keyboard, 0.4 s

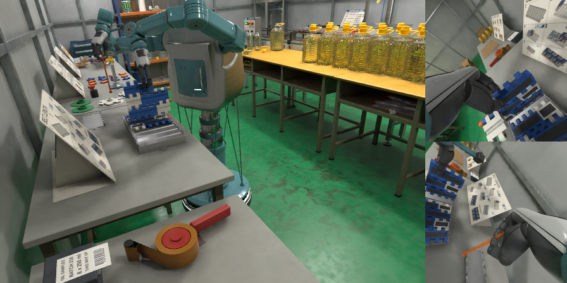R -539 207 1389, -5 100 -7, -26 -8 -96, 0, tips 18 36 106, 19 53 108, 7 45 62. L -303 279 1177, 0 100 0, -42 0 91, 11, tips 16 -33 125, 21 -58 126, 4 -59 125. Base. Camera 1365, -3 43 90, 100 8 0

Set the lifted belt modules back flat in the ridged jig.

L> x11 B -10 9 2.1
